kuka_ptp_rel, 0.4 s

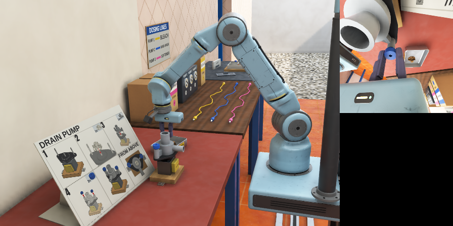R joints -23 27 -16 108 -5 54 81, 525 91 152, 0 0 -100, 100 -5 0, 23. Torso joints 545. Base. Camera 51 1283 643, 33 -89 -30, -94 -33 -5

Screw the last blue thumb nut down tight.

PTP_REL {A1 -8.45, A2 1.15, A3 -12.57, A4 1.13, A5 7.78, A6 1.20, A7 40.34}
GRIP(0.0)
